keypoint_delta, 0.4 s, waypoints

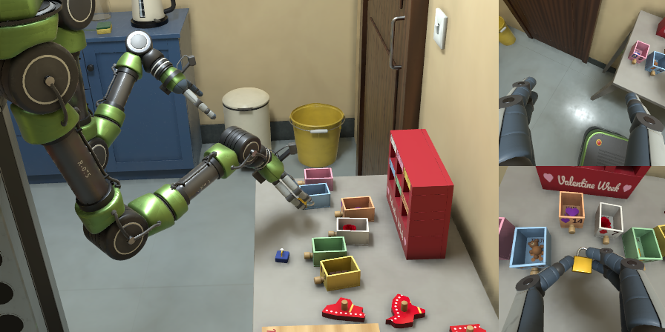R 82 844 1301, 66 75 -11, 5 -19 -98, 20, tips 0 -20 145, 12 14 144, -12 21 147. L -173 719 1617, 60 77 23, 35 0 -94, 126, tips 0 75 145, 12 -74 147, -12 -74 147. Base. Camera 920, -3 50 87, 100 6 0

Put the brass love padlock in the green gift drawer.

R529500382500497499503502528t500506498i500500500m500489497 L500500500 B500500500
